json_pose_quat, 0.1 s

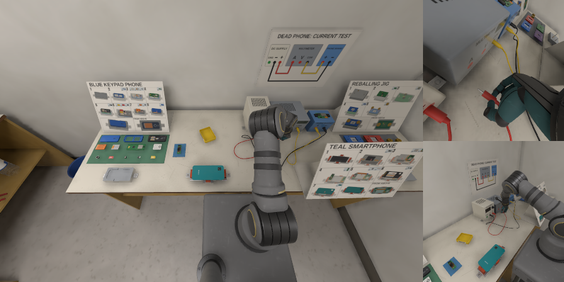R 518 -229 38, 21 34 -92, -7 -93 -36, 1, tips 14 29 89, 16 47 91, 5 37 53. Base. Camera 12 158 737, 57 0 -82, 0 -100 0
{"arm": {"position": [0.518, -0.229, 0.038], "rotation": [0.179, -0.978, 0.053, -0.096], "gripper": 0.001, "thumb": [0.014, 0.029, 0.089], "index": [0.016, 0.047, 0.091], "middle": [0.005, 0.037, 0.053]}, "base": [0.000, 0.000, 0.000]}

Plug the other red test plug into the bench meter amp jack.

{"arm": {"position": [0.540, -0.262, 0.033], "rotation": [0.189, -0.976, 0.041, -0.099], "gripper": 0.000, "thumb": [0.017, 0.047, 0.079], "index": [0.020, 0.028, 0.078], "middle": [0.005, 0.038, 0.053]}}
